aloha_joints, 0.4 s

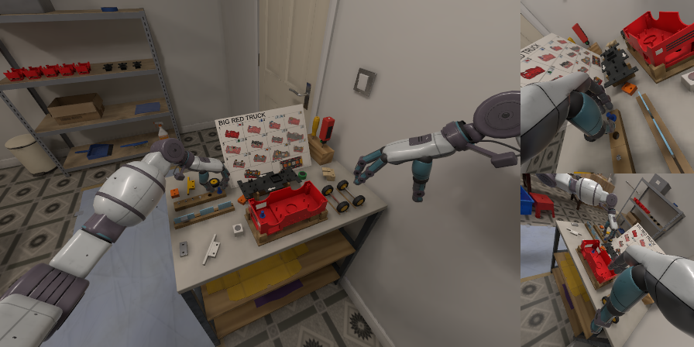R joints 67 73 -38 115 99 -69 -28, 598 -327 272, 1 0 -100, 47 89 0, 119, tips 21 -14 152, 30 130 154, 6 130 154. L joints 60 32 -29 83 68 -70 -39, 806 193 57, 5 -7 -100, -52 85 -8, 25, tips 21 -36 153, 34 -81 154, 9 -81 155. Torso joints 489. Base. Camera 195 2 663, 76 2 -66, 2 -100 0
[1.043, 0.555, -0.513, 1.440, 1.192, -1.228, -0.682, 0.21, 0.021, -0.036, 0.153, 0.034, -0.081, 0.154, 0.009, -0.081, 0.155, 1.170, 1.275, -0.667, 2.010, 1.730, -1.206, -0.487, 1.00, 0.021, -0.014, 0.152, 0.030, 0.130, 0.154, 0.006, 0.130, 0.154, 0.489, 0.000, 0.000, 0.000]

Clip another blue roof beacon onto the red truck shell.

[1.035, 0.550, -0.515, 1.427, 1.189, -1.215, -0.696, 0.21, 0.021, -0.036, 0.153, 0.034, -0.082, 0.155, 0.009, -0.081, 0.155, 1.170, 1.275, -0.667, 2.010, 1.730, -1.206, -0.487, 1.00, 0.021, -0.014, 0.152, 0.030, 0.130, 0.154, 0.006, 0.130, 0.155, 0.489, 0.000, 0.000, 0.000]
